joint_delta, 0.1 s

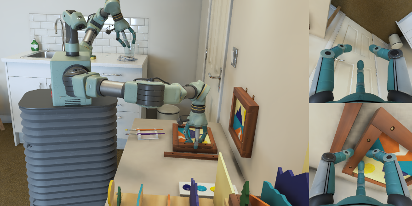R joints 97 50 -103 87 124 -99 -7, 539 -344 38, 0 -1 -100, 28 96 -1, 30, tips 0 -26 147, 18 12 145, -17 12 146. L joints 152 55 -95 121 -109 135 155, 333 280 392, 40 8 -91, -70 67 -24, 47, tips 0 32 147, 27 -16 146, -27 -16 146. Torso joints 264. Base. Camera 79 -1412 593, 23 92 -31, 97 -23 4

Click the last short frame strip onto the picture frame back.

R500500500500500500500502t500498500i501501500m499501500 L500500500500500500500499t500500500i500500500m500500500 B500500500
